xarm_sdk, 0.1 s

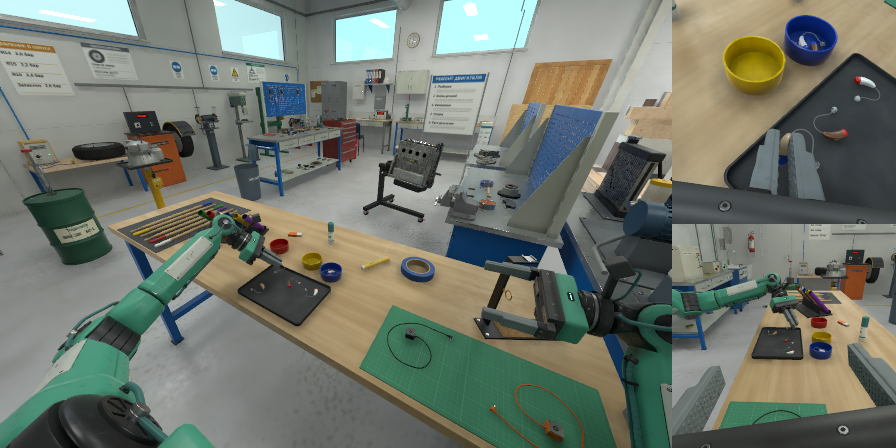R 580 -18 227, -4 100 -7, 98 5 17, 110. L 595 565 51, 45 -61 -66, -81 -59 0, 9. Camera 132 50 545, 75 46 -47, 52 -85 0
right.set_servo_cartesian([579.9, -17.6, 227.4, 112.5, -79.3, 160.2])
right.set_gripper_position(850)
left.set_servo_cartesian([595.4, 565.2, 51.0, -179.7, -49.0, -54.2])
left.set_gripper_position(71)

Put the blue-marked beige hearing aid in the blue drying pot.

right.set_servo_cartesian([580.3, -17.5, 227.1, 112.2, -79.2, 160.5])
left.set_servo_cartesian([609.1, 540.6, 60.6, -179.8, -49.0, -44.1])
left.set_gripper_position(57)
